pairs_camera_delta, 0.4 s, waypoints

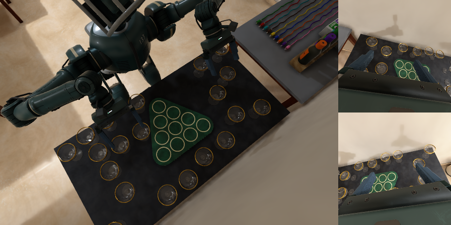R -145 75 657, 44 78 44, -80 57 -21, 110. L 220 -189 750, 45 78 43, -79 57 -21, 110. Base. Camera 1044, 1 -33 -94

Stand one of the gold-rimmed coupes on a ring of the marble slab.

R: position x=+5 y=+4 z=+3 rotation rx=+0.0 ry=-0.2 rz=-0.5 grip=-6 | L: position x=+4 y=+4 z=+5 rotation rx=+0.5 ry=+0.0 rz=+0.5 grip=-6 | base forward=+0 left=+0 turn_left=+0.0
